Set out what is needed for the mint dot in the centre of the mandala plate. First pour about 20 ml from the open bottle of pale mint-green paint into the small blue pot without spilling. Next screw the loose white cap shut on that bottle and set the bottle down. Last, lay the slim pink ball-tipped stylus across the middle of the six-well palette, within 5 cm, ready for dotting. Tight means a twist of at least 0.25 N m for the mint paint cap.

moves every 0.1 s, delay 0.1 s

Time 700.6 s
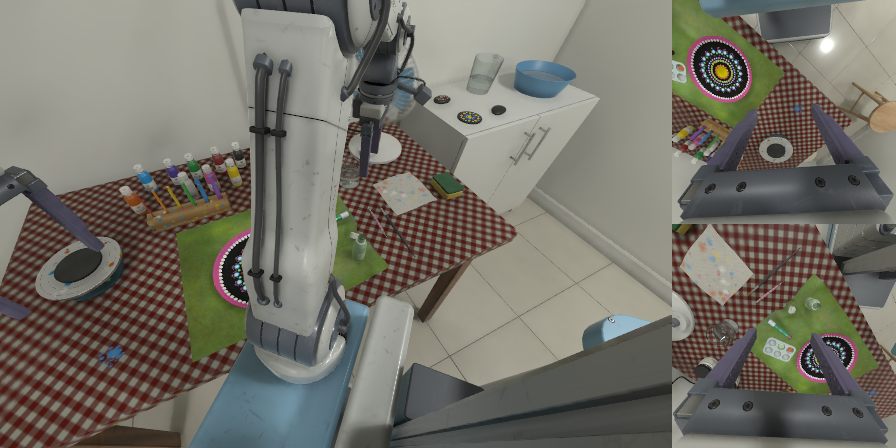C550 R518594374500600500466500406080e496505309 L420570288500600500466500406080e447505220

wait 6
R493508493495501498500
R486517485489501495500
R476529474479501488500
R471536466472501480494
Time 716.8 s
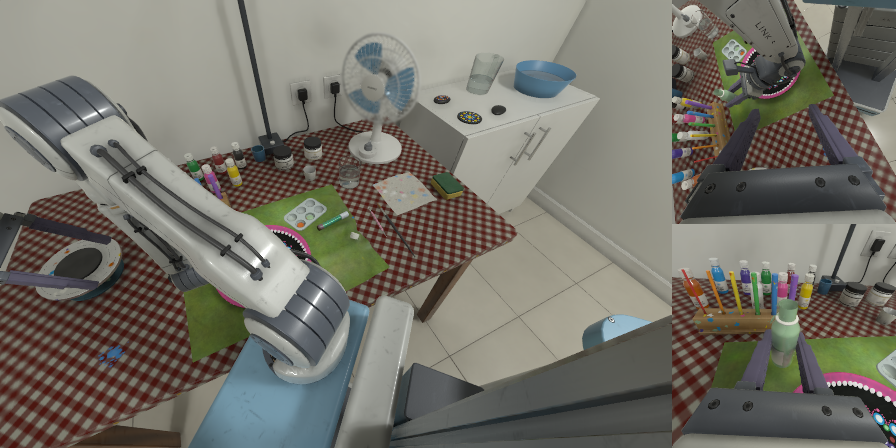C550 R412640370472536589595500530032e423544317 L397602314561574528520519404072e408538246

R491533485 L483525524503482482500
R496522493 L488519518503486487500
L493511510502492492497
hold
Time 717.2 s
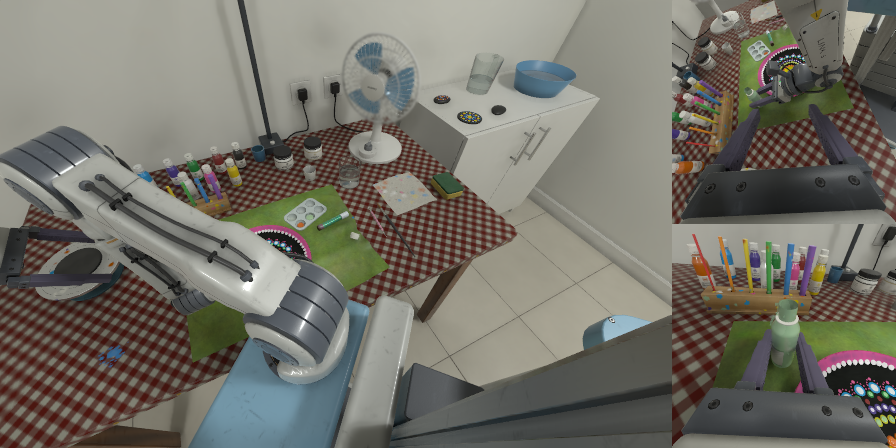C550 R410649366471536589595500531032e417554315 L392609320567563540538517409069e401547247

hold
hold
hold
hold
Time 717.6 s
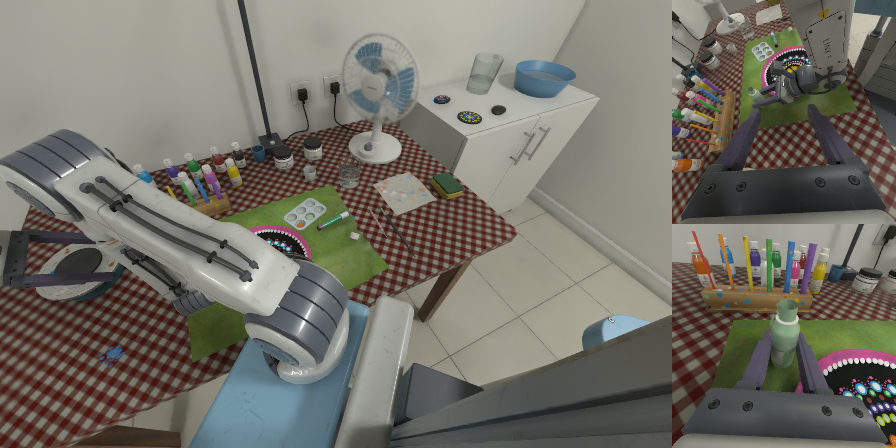C550 R410649366471536589595500531032e417554315 L392609320567562541539517410069e401548247

hold
R500500500500500500526 L497507508501495496500
L494515516501489491497
L492524523502485486500
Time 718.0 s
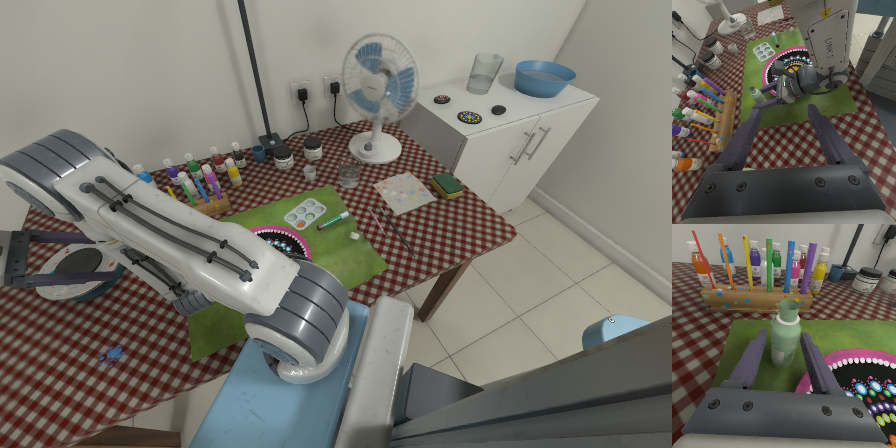C550 R410649366471536589595500531058e417554315 L391611322567560544543516411066e400550248

R499497500 L492528526502483485500
R499485500 L494528526502483486500
R499468501500501500500 L497526525502484487497
R501446503501502501500 L500525524502485489500
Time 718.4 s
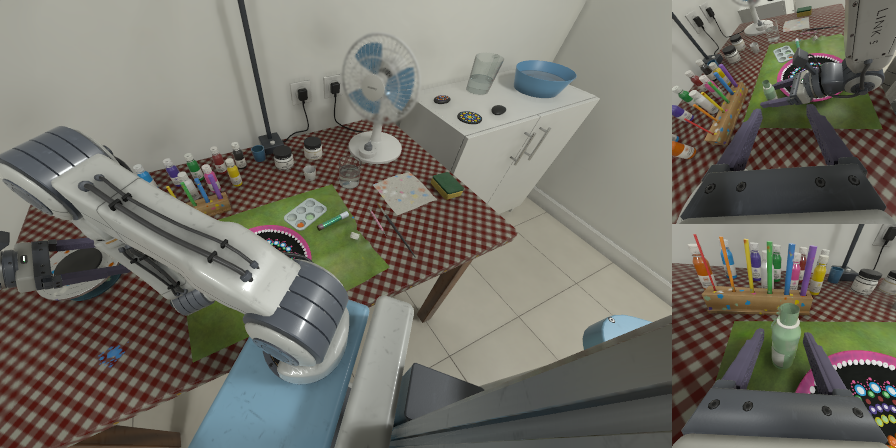C550 R410646366471536589595500531058e418550314 L389620330567548557560510421063e397560249

R506431509501505501500 L503525524502486489500
R520431528505514504500 L506525523501487491500
R538441548508525506500 L508523522501489492500
R555456561511535509500 L510522521501491493500
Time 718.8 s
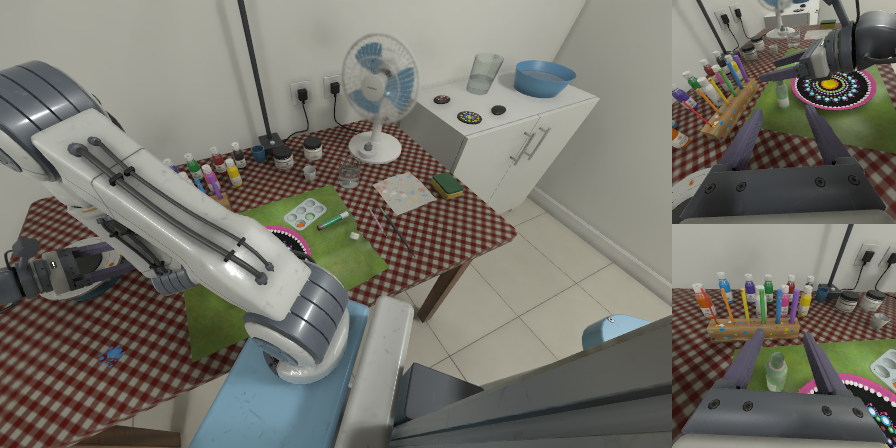C550 R414625373481531593598502520058e430532312 L391628338563540567572504430063e397565252

R567466564513541510500 L512521520501492494500
R578473558514545510500 L515520519
R586478551514547509500 L516519518
R593483540513549509500 L516517515
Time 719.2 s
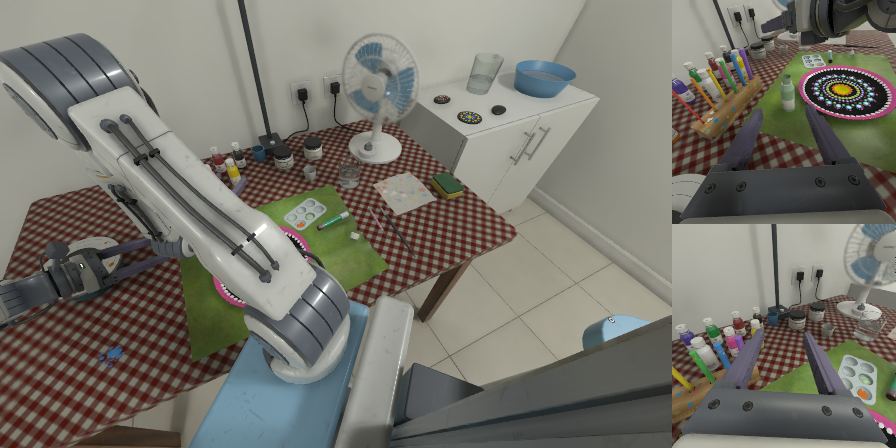C550 R437615393523518596596513475058e436532322 L395634344560536571576500435063e399570255

R598487529513551509497 L513514513
R601491516512553509500 L513513512
R603495504511556509500 L513513512
R602501490510558510500 L512512511
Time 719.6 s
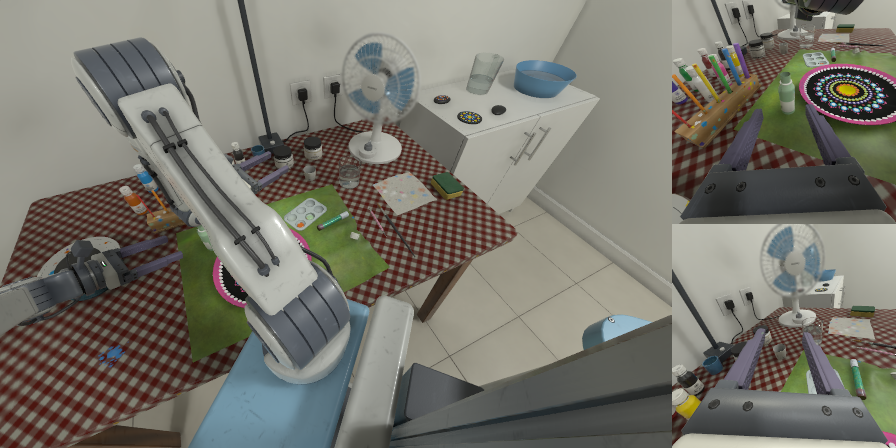C550 R473611400575512565560530425055e443536334 L400639349560536571577500436063e401573258

R598506479509561511495 L510510509
R589512467508562513500 L509509507
R577517460507563514500 L508507506
R563522455506563516500 L505505504
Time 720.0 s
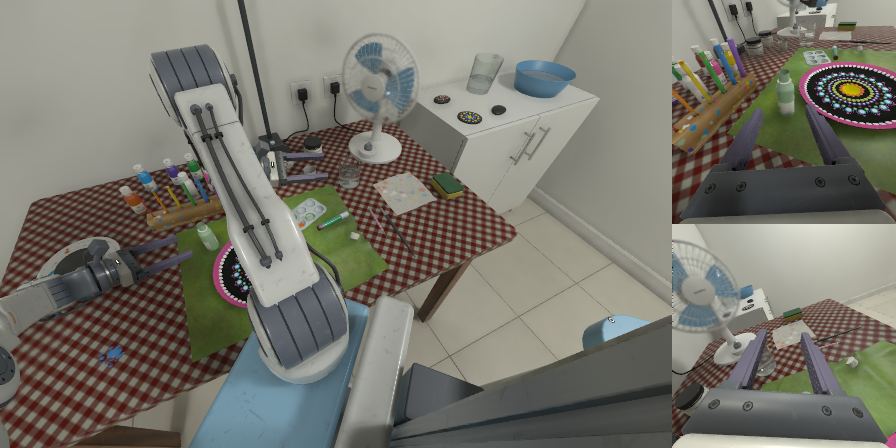C550 R498614392597519513504541409050e455541347 L402642351560536572577500436063e403576260

R549526455505563518496
R534528458505562521500 L501501501
R522529463505561523500
R511527473506559526500
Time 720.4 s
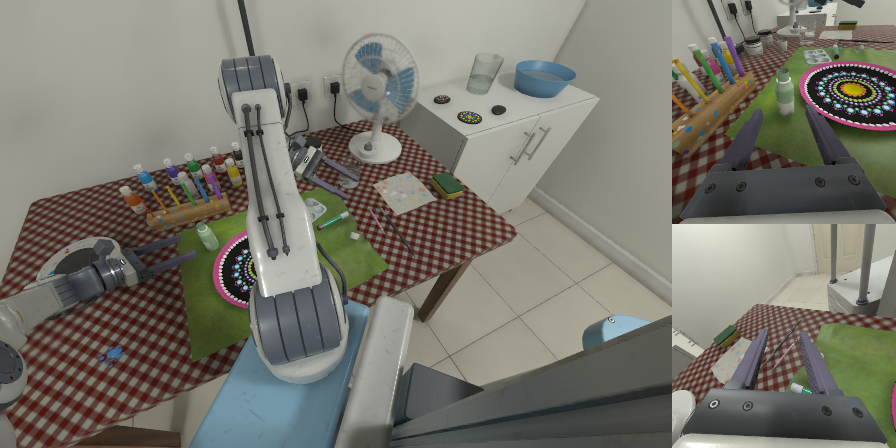C550 R512623379578539452438539432046e473547357 L403642351560536572577500436063e403577260

R504525484507558529500
R500523496509557531500
R500524505511556530500
R503532506511552524500
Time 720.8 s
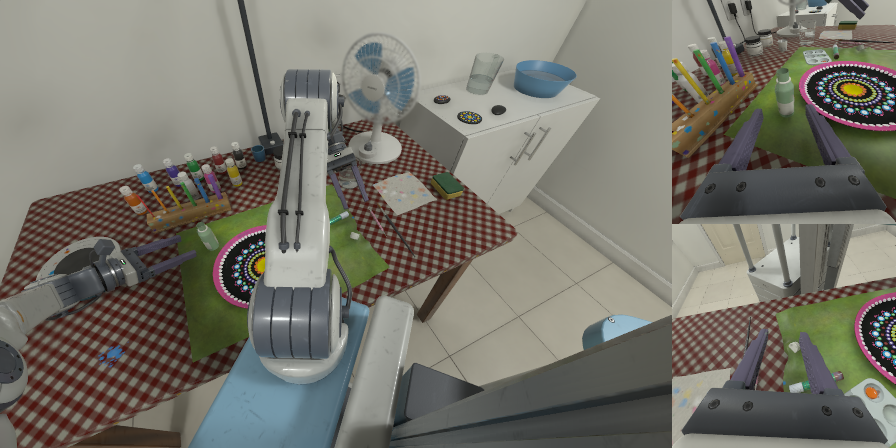C550 R513631375520561424402516487046e495554361 L403642351560536572577500436063e403577260

R506541503509548517500
R507545498506540509500
R507541495503531504500
R504528495501520501500
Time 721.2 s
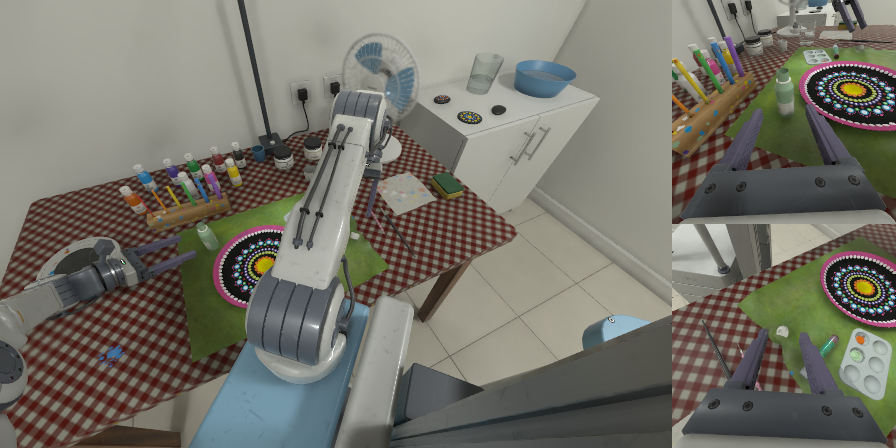C550 R515643375475567430406500534046e512563360 L403642351560536572577500436063e403577260

hold
R501506498
hold
hold
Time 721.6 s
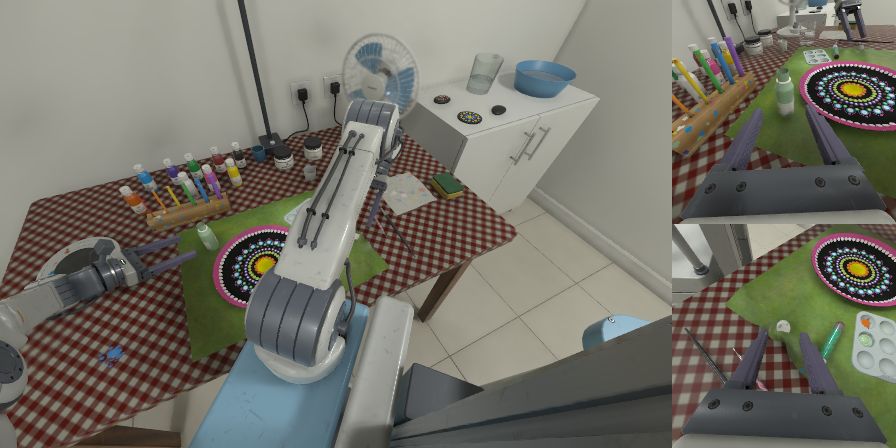C550 R516647375468567433410500543046e515564360 L403642351560536572577500436063e403577260

R500500500
hold
hold
hold
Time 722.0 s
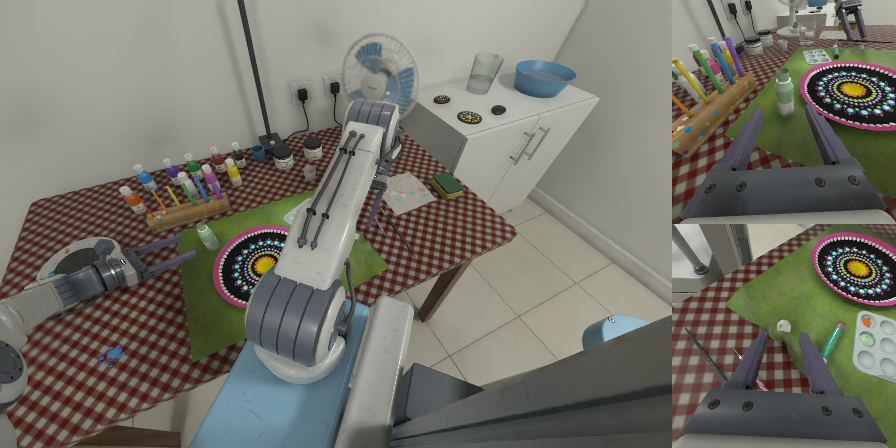C550 R516647375469567433410500543046e515564360 L403642351560536572577500436063e403577260

hold
hold
R496508492499498501492 L508504509
R492515484498497501500 L516509518500500500493
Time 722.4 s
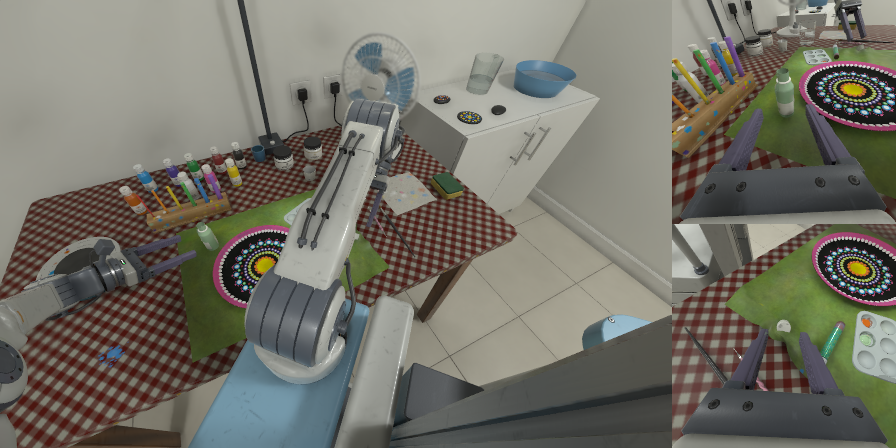C550 R516648374469567433409500542038e515564360 L403643352560536572577500436063e403577260

R490519479 L526514527
R491517481 L529516530500499500493
R495511487500499500500 L527515528
L522512523
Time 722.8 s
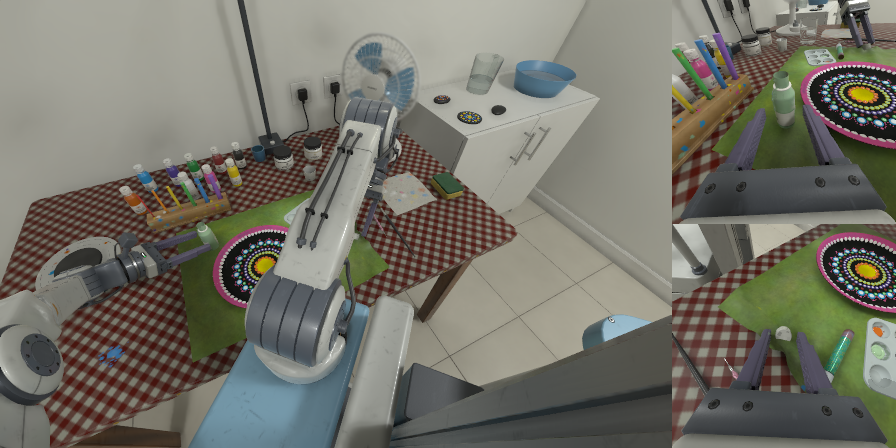C550 R513653368470566431408500540038e514564360 L412647361560536572577500436055e409584265

R499502497 L513508515500500500500
hold
hold
R500500500
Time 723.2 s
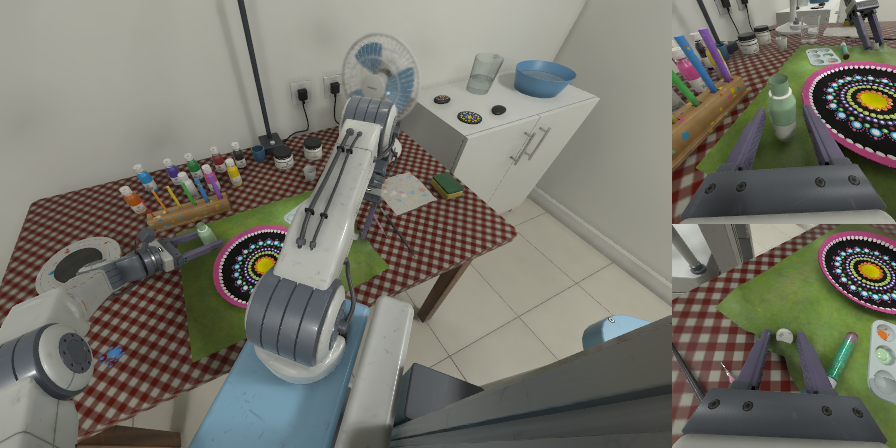C550 R512654368470566431408500540038e513563360 L415649364560536572577500436055e411588266

hold
R500500500500500500492 L500500500500500500492
hold
R500500500500500500492 L500500500500500500492
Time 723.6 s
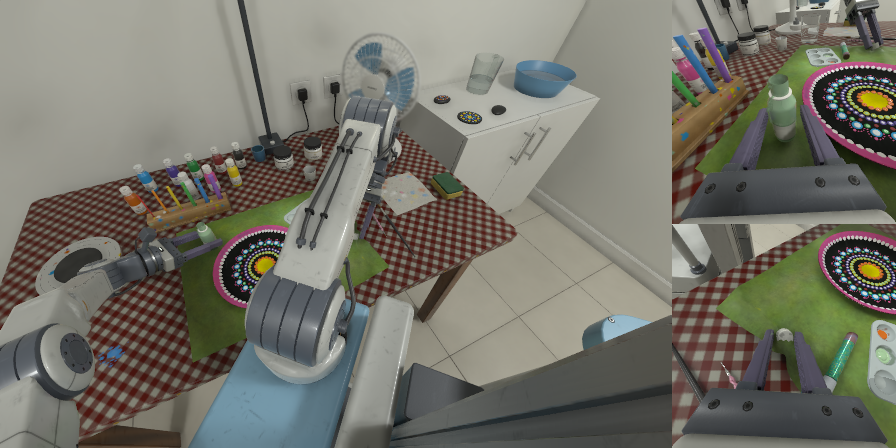C550 R512654368470566431408500540024e513563360 L415649364560536571577500436040e411588266

hold
R500500500500500500492 L500500500500500500492
hold
L500499500500500500492
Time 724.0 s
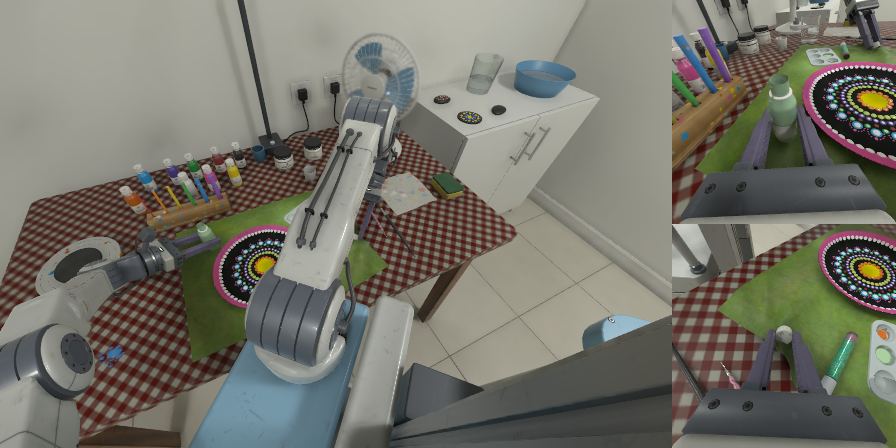C550 R512654368470566431408500540024e513563360 L415649364560536572577500436033e411588266

hold
L500499500500500500492
hold
L500500500
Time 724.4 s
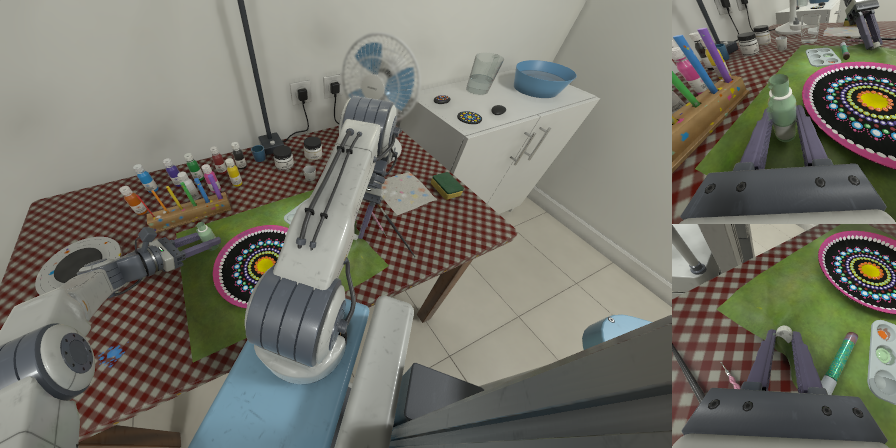C550 R512654368470566431408500540024e513563360 L415649364560536571577500436032e411588266

hold
hold
hold
hold
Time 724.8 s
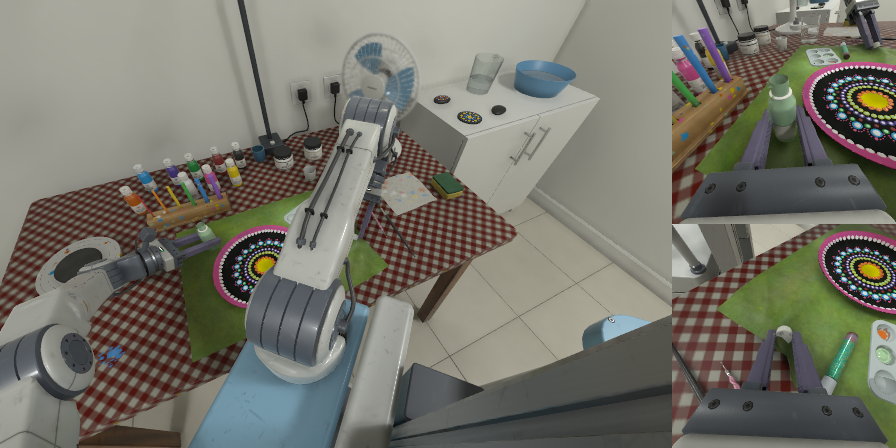C550 R512654368470566431408500540024e513563360 L415649365560536571577500436032e411588266

hold
R500492499 L500492499
R499485498 L500484499
R498478496 L501476497
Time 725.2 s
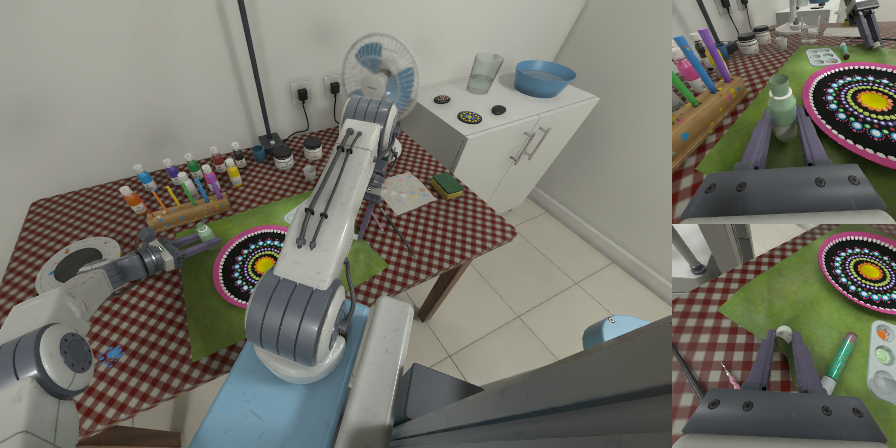C550 R512652367470566431408500540024e513562359 L415647364560536572577500436032e411586266

R498476496 L502475495
R497475495 L503477493
R496474495 L504480491
R495475494 L503487493
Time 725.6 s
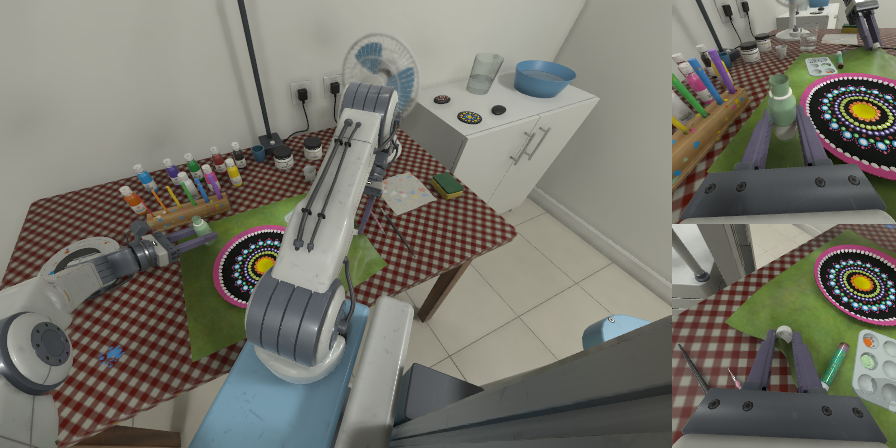C550 R512645366470566431408500540024e512555357 L416640363560536572577500436032e411576266

R495477495
R497483496 L501497498
hold
hold
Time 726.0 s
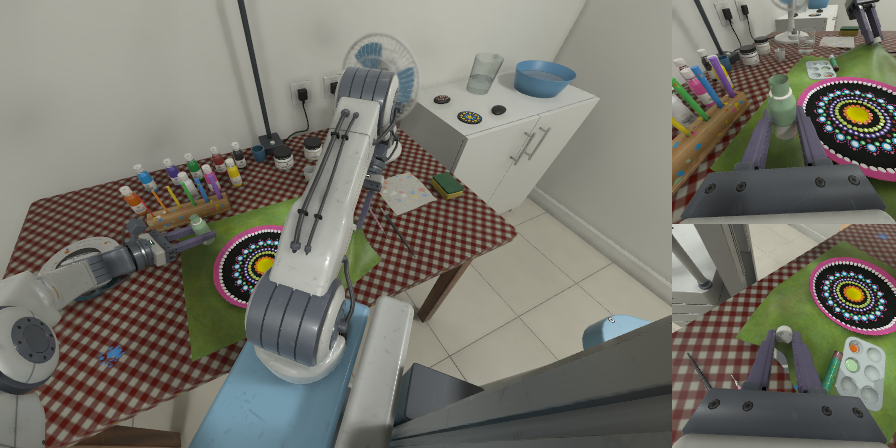C550 R510639365470566431408500540024e511550355 L416638361560536571577500436032e411573266

hold
hold
hold
hold
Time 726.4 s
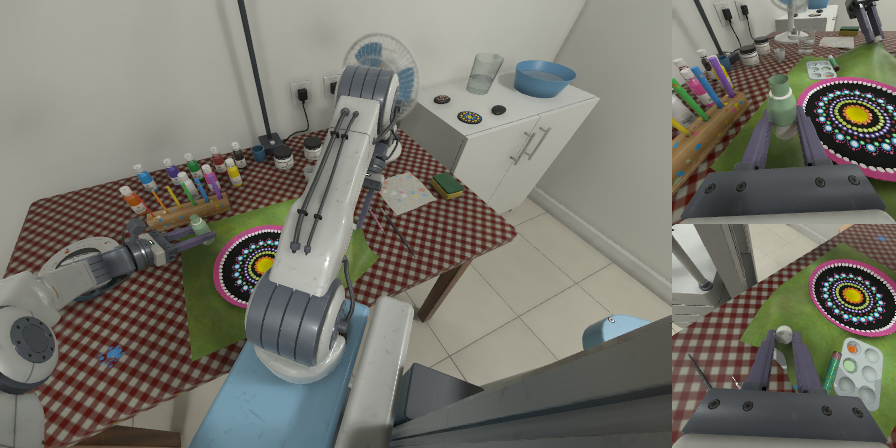C550 R510638365470566431408500540024e511549355 L416638361560536571577500436032e411573266

hold
hold
hold
hold
